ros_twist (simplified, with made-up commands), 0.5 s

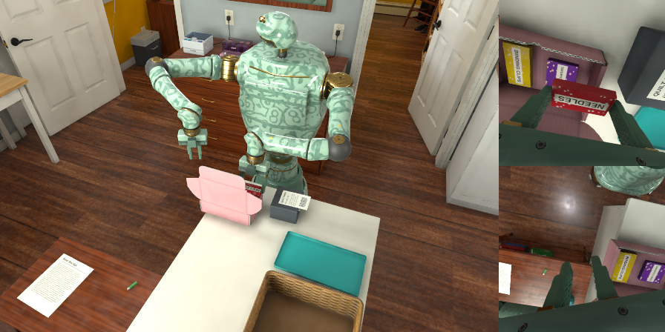R 425 -236 178, 0 -1 -100, -43 90 -1, 27. L 452 31 123, 21 1 -98, -3 100 1, 79. Base. Camera 1352 415 1088, -69 -30 -66, -40 92 -1

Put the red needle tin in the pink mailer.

right_twist: {linear: {x: 0.000, y: 0.000, z: 0.000}, angular: {x: 0.00, y: 0.00, z: 0.00}}
right_gripper: {position: 0.027}
left_twist: {linear: {x: 0.000, y: -0.065, z: 0.001}, angular: {x: 0.00, y: 0.01, z: 0.00}}
left_gripper: {position: 0.076}
cmd_vel: {linear: {x: 0.000, y: 0.000}, angular: {z: 0.000}}
